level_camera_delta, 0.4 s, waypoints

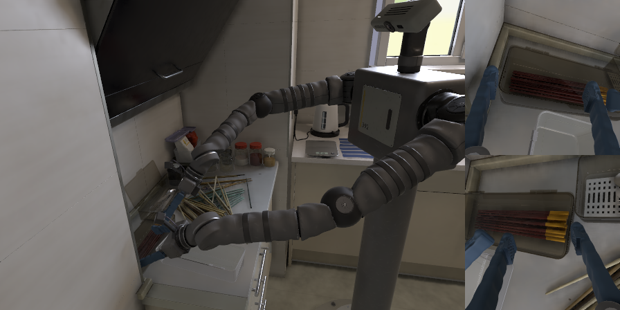R -256 594 874, -58 77 -26, -7 28 96, 82. L -288 591 716, -82 45 34, 29 -17 94, 124. Camera 654, -2 39 92, 100 5 0

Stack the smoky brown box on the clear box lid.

R502441494499499500499 L502443505501500500500
